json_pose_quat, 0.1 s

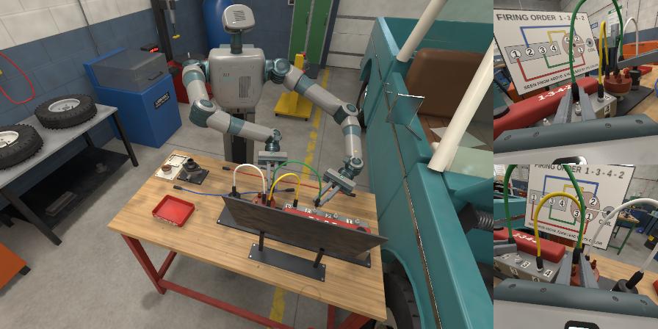R 726 147 180, 94 -8 -33, -8 -100 1, 16. L 785 333 154, 64 -75 -16, -76 -65 0, 17. Base. Camera 1394 22 915, -74 2 -67, 3 100 0
{"right": {"position": [0.726, 0.147, 0.180], "rotation": [0.026, 0.814, -0.032, 0.580], "gripper": 0.016}, "left": {"position": [0.785, 0.333, 0.154], "rotation": [0.273, 0.693, -0.319, 0.587], "gripper": 0.017}, "base": [0.000, 0.000, 0.000]}

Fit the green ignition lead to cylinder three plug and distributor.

{"right": {"position": [0.727, 0.148, 0.166], "rotation": [0.028, 0.819, -0.031, 0.573], "gripper": 0.000}, "left": {"position": [0.786, 0.333, 0.139], "rotation": [0.273, 0.689, -0.319, 0.591], "gripper": 0.000}}
